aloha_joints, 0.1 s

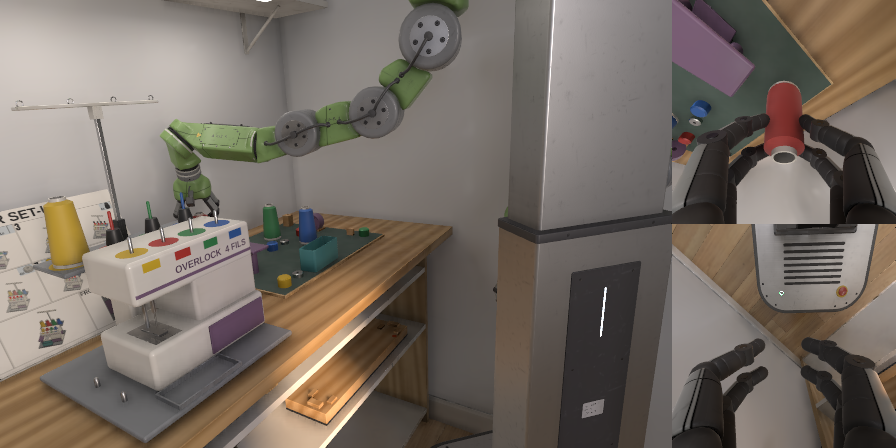R joints -28 -47 42 74 23 -81 -39, 230 -117 649, 0 0 -100, 0 100 0, 40, tips 18 -28 146, 18 28 147, -18 28 147, -18 -28 147. L joints 61 41 26 30 54 -104 -122, 465 708 936, 40 -2 -92, 6 100 1, 31, tips 19 23 146, 18 -23 146, -18 -20 145, -18 21 145. Torso joints 744. Base. Camera -758 586 1236, 94 -20 -27, -22 -97 -7
[1.067, 0.710, 0.454, 0.521, 0.935, -1.808, -2.123, 0.24, 0.019, 0.023, 0.146, 0.018, -0.023, 0.146, -0.018, -0.020, 0.145, -0.018, 0.021, 0.145, -0.488, -0.826, 0.734, 1.289, 0.404, -1.415, -0.679, 0.32, 0.018, -0.028, 0.146, 0.018, 0.028, 0.147, -0.018, 0.028, 0.147, -0.018, -0.028, 0.147, 0.744, 0.000, 0.000, 0.000]

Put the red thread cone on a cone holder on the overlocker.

[1.124, 0.454, 0.756, 0.652, 1.060, -2.007, -1.919, 0.12, 0.019, 0.010, 0.142, 0.018, -0.004, 0.139, -0.018, -0.005, 0.140, -0.018, 0.006, 0.140, -0.488, -0.827, 0.734, 1.289, 0.403, -1.415, -0.679, 0.32, 0.018, -0.028, 0.146, 0.018, 0.028, 0.147, -0.018, 0.028, 0.147, -0.018, -0.028, 0.147, 0.744, 0.000, 0.000, 0.000]
